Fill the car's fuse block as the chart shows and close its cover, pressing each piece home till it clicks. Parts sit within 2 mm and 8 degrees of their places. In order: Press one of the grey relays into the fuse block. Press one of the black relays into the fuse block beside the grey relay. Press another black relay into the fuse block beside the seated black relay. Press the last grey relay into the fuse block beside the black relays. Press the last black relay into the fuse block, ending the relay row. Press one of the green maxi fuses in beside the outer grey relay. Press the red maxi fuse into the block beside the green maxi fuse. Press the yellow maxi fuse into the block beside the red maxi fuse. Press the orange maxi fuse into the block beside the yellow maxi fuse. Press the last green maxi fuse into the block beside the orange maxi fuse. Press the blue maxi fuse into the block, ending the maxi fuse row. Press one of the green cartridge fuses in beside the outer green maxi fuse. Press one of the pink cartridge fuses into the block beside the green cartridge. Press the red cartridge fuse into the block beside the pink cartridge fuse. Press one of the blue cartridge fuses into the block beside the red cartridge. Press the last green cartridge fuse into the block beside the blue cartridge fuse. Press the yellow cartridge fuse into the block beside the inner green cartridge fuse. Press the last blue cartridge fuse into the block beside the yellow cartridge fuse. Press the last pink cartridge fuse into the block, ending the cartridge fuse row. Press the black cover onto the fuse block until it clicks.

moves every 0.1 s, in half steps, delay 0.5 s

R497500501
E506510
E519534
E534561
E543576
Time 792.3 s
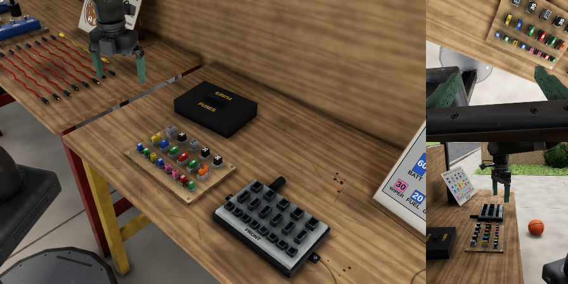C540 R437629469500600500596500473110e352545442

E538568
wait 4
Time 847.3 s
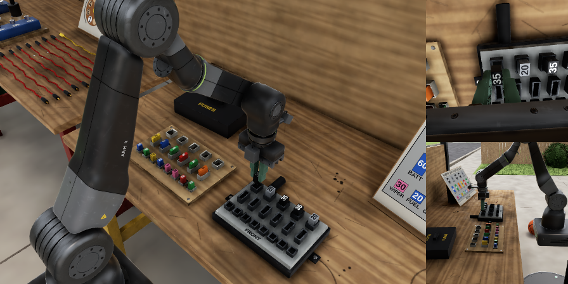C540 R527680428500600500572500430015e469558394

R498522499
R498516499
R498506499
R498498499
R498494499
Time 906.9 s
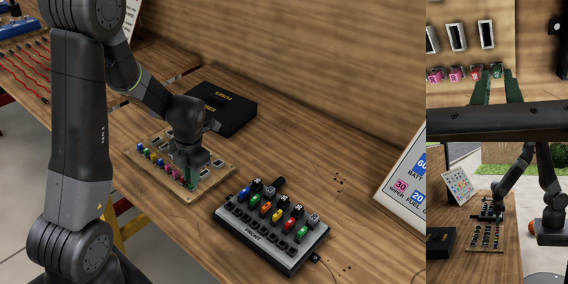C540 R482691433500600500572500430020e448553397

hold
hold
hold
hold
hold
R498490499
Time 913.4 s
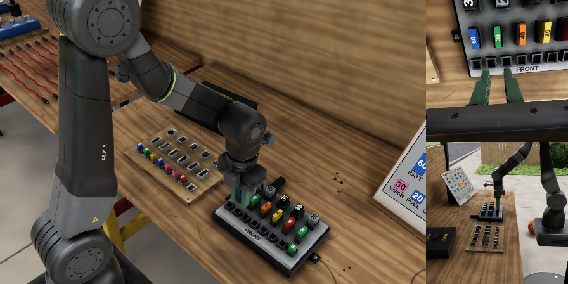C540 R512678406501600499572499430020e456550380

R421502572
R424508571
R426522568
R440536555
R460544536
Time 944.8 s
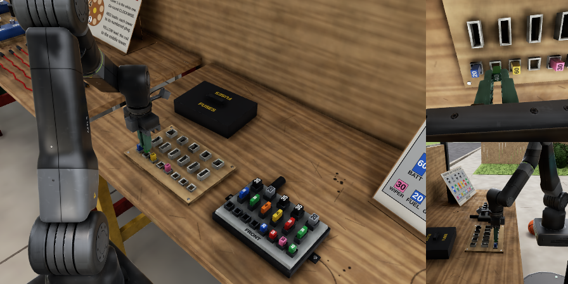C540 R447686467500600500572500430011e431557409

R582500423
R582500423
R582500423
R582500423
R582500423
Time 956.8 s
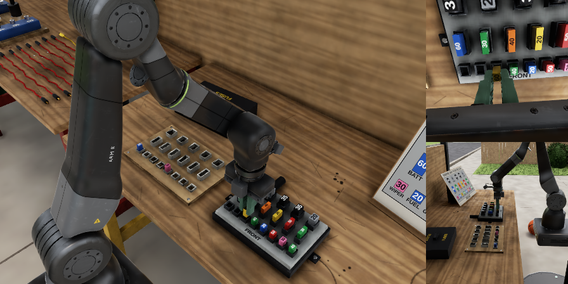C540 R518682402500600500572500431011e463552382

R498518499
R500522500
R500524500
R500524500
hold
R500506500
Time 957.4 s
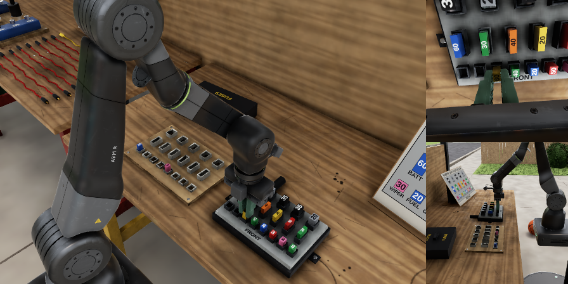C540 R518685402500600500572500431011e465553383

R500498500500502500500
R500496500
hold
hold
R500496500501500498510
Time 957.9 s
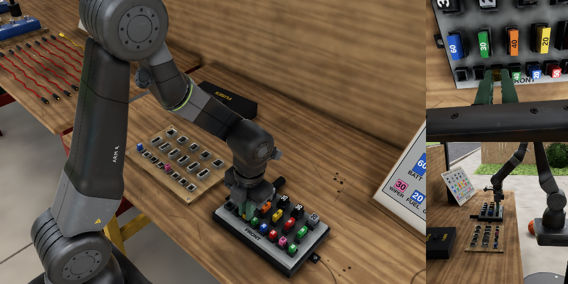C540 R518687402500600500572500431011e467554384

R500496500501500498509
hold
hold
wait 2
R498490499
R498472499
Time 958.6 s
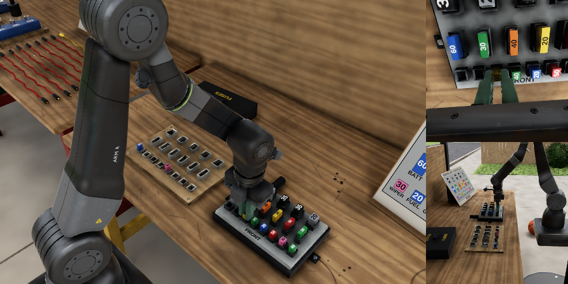C540 R518687402500600500572500430011e466554384

R485462511
R459462535
R437470556
R423484568
R418494572
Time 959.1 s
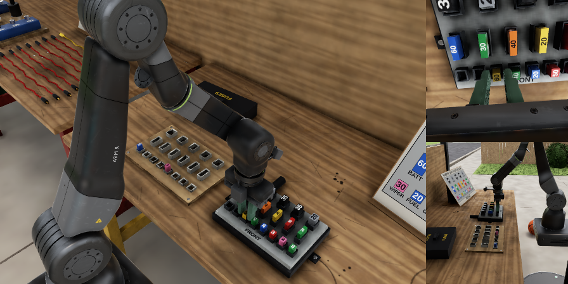C540 R518686402500600500572500430020e465553383

R416498576
R416500576
R416500576
R416500576
R416500576
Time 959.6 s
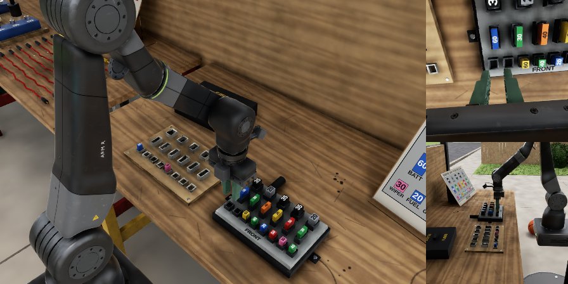C540 R507678412501600500572500430020e454550382

R418500577
R419500575
R417500574
R416500576
R416502576
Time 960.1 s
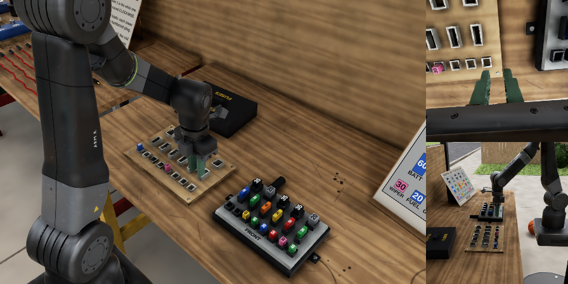C540 R485678432501600500572499430020e444549387

R418502577
R419508575
R420520573
R435534559
R458546539
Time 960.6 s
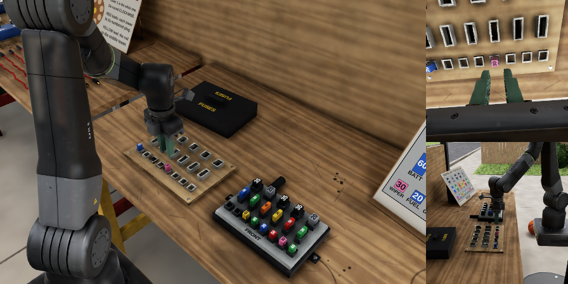C540 R463678452501600500572499430020e437551395

R479542520
R494522505
hold
hold
hold
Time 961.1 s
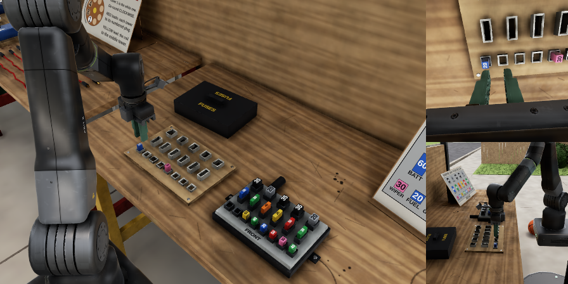C540 R442682471501600500572499430020e428557408

hold
hold
R502498497
hold
hold
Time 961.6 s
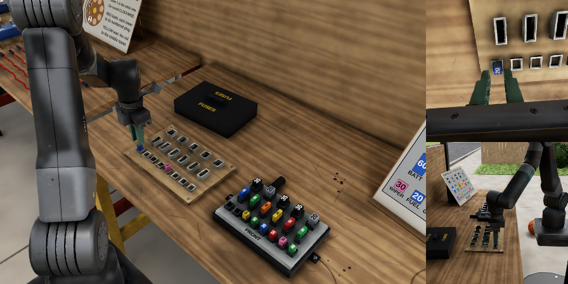C540 R440687474500600500572500430020e427560413

hold
R502512497
R502524497
R501526498
R501520498
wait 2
R499498497
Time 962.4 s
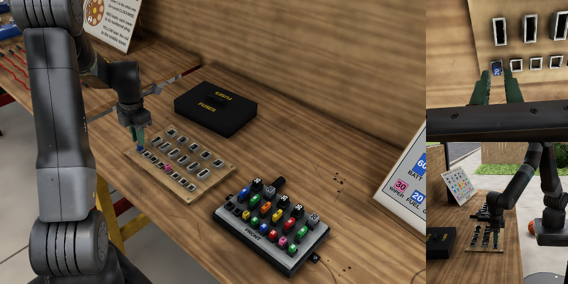C540 R440689474500600500572500430020e427560414

R499500497500500500480
hold
hold
hold
hold
hold
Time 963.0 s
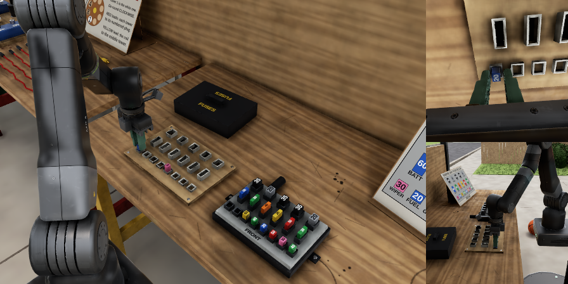C540 R440693474500600500572500430020e427562417

R501490498
R501474498
R507456493
R519442479
R539442461
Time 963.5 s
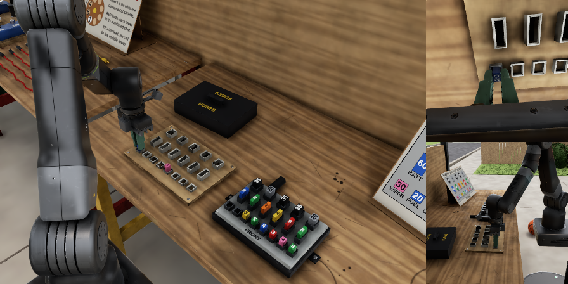C540 R440693474500600500572500430011e427562417

R559456443
R571474433
R576490429
R577498427
R579500425
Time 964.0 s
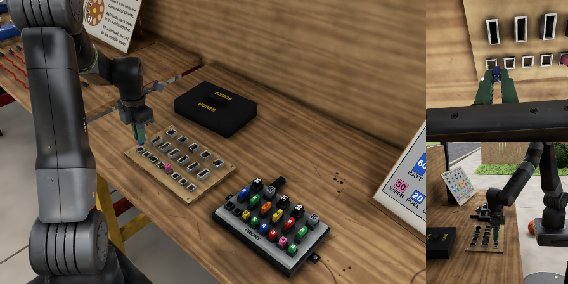C540 R443683471500600500572500430011e428558410

R579498425
R579498428
R579500428
R577500427
R579500425
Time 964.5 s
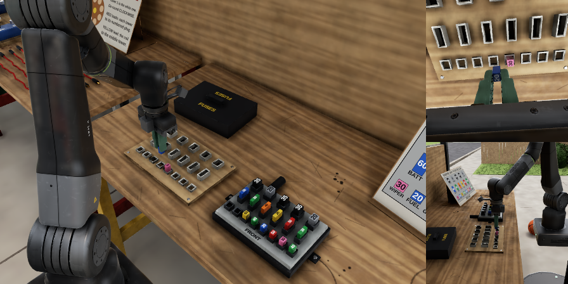C540 R462678454500600500572500430011e436552397

R579500428
R579500428
R579500428
R579502425
R577506427
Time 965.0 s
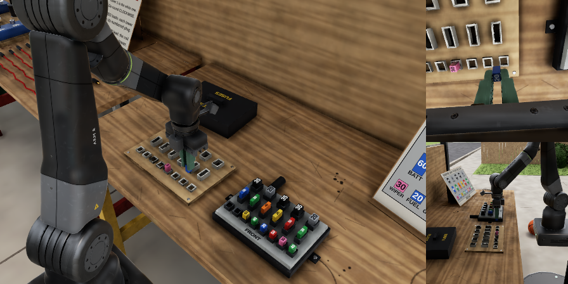C540 R483678435500600500572501430011e444550389

R569512436
R555520453
R534520472
R514512487
hold
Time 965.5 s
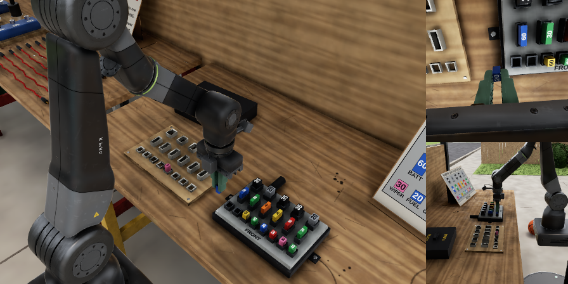C540 R503679415500600501572501430011e452549383

hold
hold
hold
hold
R496498502
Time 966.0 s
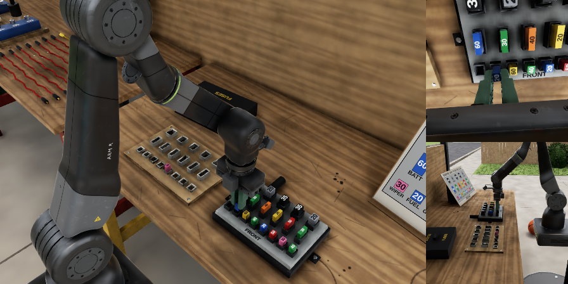C540 R513683407500600500572500430011e460552383

hold
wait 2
R499510497
R499518497
R498520499
R500516500
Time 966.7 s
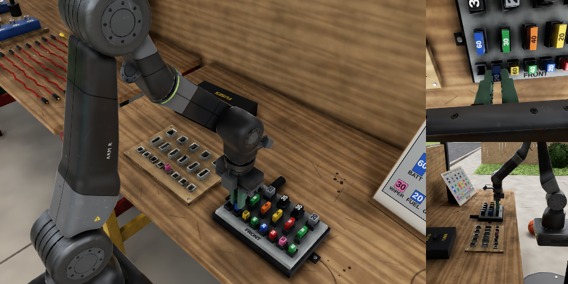C540 R513682407500600500572500430011e460551383

R500520500
R500524500
R500524500
hold
R500506500
R500496500
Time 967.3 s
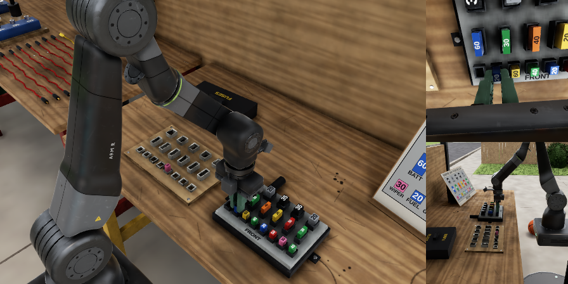C540 R513686407500600500572500430011e462553385

R500494500
hold
hold
R500494500500500500510
R500494500500500500509
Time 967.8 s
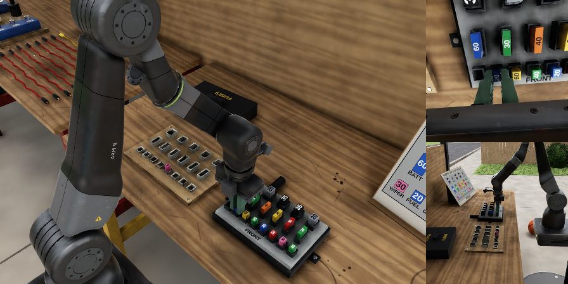C540 R513687407500600500572500430011e463553386

hold
hold
hold
hold
R498492499
R498474499
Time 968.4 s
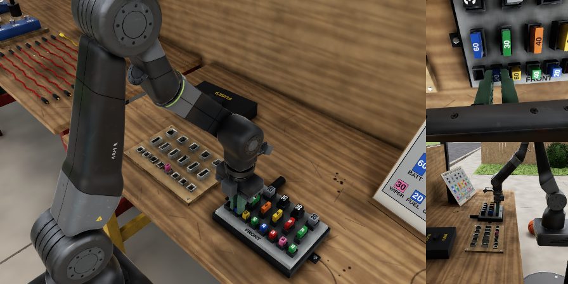C540 R513687407500600500572500430014e463553386

R486462510
R464460531
R440472551
R428484562
R423494568
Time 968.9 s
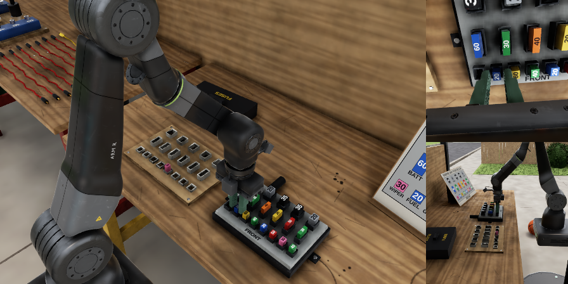C540 R513685407500600500572500430020e463553385

R422498570
R420500569
R420500569
R420500569
R420502569
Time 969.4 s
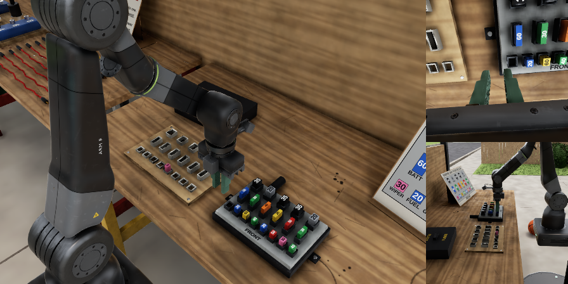C540 R500678418500600500572499430020e452549383

R423510568
R424522567
R438536554
R460546536
R481540516
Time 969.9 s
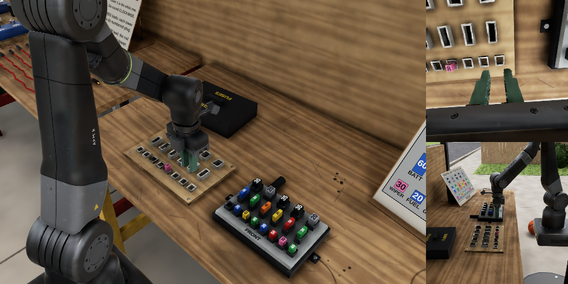C540 R480678437501600499572499430020e443549388

hold
hold
R501498498
hold
hold
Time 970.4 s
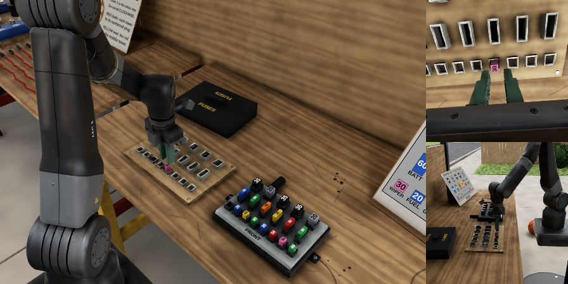C540 R464686450500600499572499430020e439553400

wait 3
R502514497
R502526497
R499528497
R498518499
R499510497
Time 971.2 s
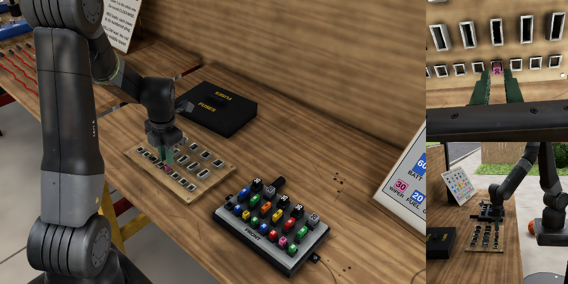C540 R464687451500600500572500430020e439554402

hold
hold
R501498498500500500480
hold
hold
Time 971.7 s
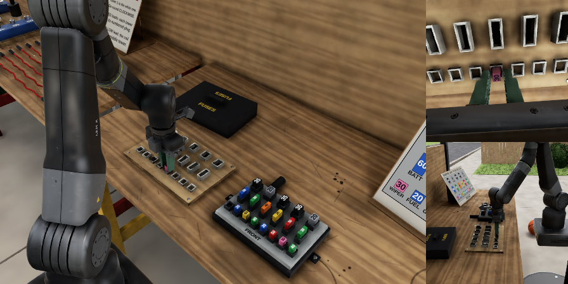C540 R464693451500600500572500430020e440556406

R498498499
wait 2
R501496498
R501484498
R502468497
R514448483
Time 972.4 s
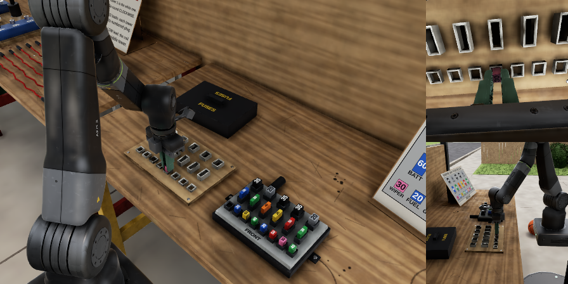C540 R464693451500600500572500430011e440557407

R532436468
R555448448
R573468434
R583486426
R584494424
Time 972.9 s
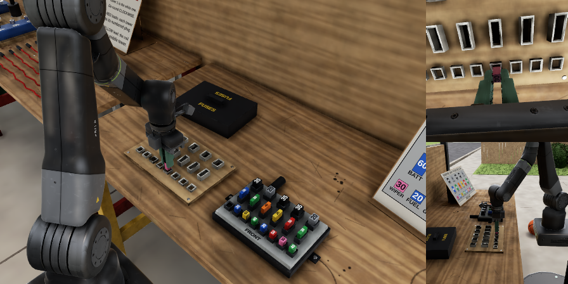C540 R465688450500600500572500430011e439555404

R584498424
R585502423
R585506423
R583508426
R568516440
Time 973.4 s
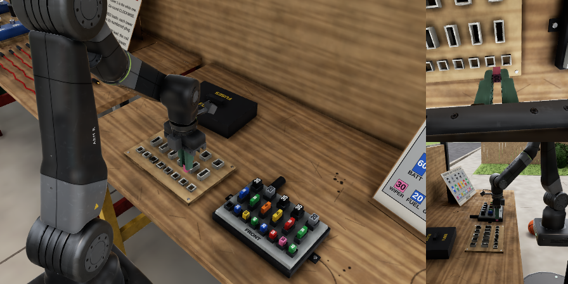C540 R482679435499600500572501430011e443550389

R550524457
R526518477
hold
hold
hold
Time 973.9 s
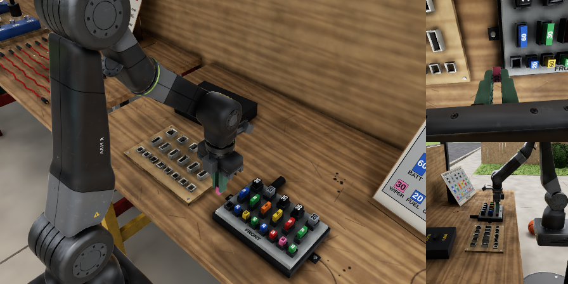C540 R503680416499600500572501430011e453550384

hold
hold
R498510499
R498518499
R498520499
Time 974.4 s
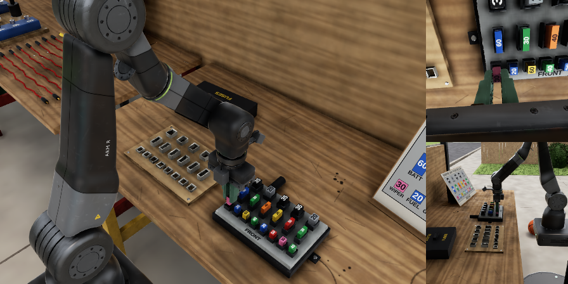C540 R508683412500600500572500430011e458551384

R498518499
R500522500501500498500
R500522500
R500522500
hold
R501506498
R499496497
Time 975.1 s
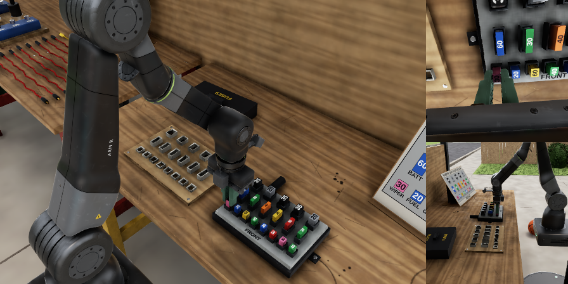C540 R508686412500600500572500430011e460552387

R499494497
hold
hold
R500494500500500500510
R500494500500500500509
